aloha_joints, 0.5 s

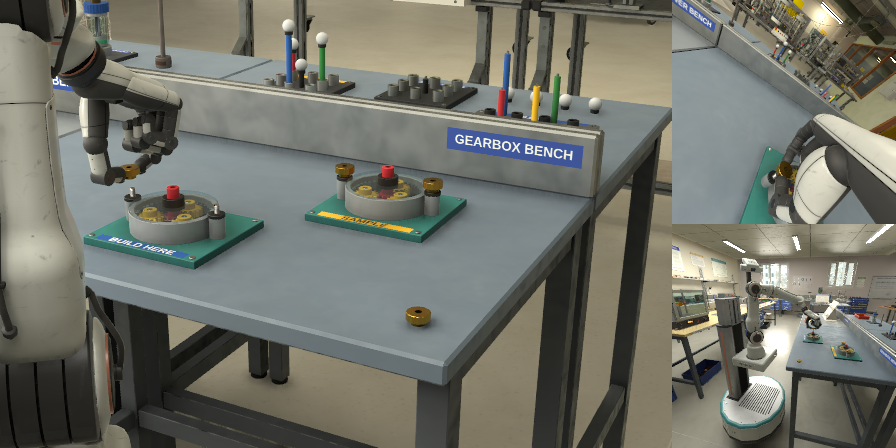R joints -47 -4 113 -55 56 52, 491 323 72, 6 -1 -100, 100 1 6, 11, tips 24 43 154, 26 87 156, 9 64 89, -15 60 80, -31 60 72. Torso joints 328. Base. Camera -458 -687 536, 76 53 -36, 57 -82 0
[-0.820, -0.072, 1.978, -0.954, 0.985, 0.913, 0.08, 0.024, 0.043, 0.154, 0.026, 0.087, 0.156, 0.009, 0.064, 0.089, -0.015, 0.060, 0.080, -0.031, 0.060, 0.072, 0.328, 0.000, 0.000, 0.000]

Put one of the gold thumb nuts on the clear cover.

[-0.813, -0.073, 1.991, -0.938, 0.947, 0.927, 0.00, 0.026, 0.054, 0.150, 0.027, 0.076, 0.151, 0.009, 0.064, 0.089, -0.015, 0.060, 0.079, -0.031, 0.060, 0.072, 0.328, 0.000, 0.000, 0.000]
